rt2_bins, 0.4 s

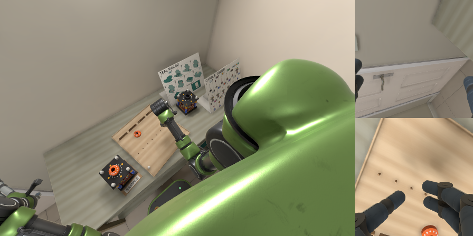R 489 -268 141, -8 6 -100, -71 70 10, 22, tips 0 -20 145, 12 19 147, -12 19 146. L 524 427 301, 80 37 -47, -43 -20 -88, 126, tips 0 75 145, 12 -74 147, -12 -74 147. Base. Head -40 57. Camera 87 -44 901, 42 -34 -84, -64 -77 0

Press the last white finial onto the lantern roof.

0 93 190 112 128 128 210 210 128 128 128 128 128 128 128 128 128 128 128 128 128 128 128 0 128 128 128 128 128 128 128 128 128 128 128 128 128 128
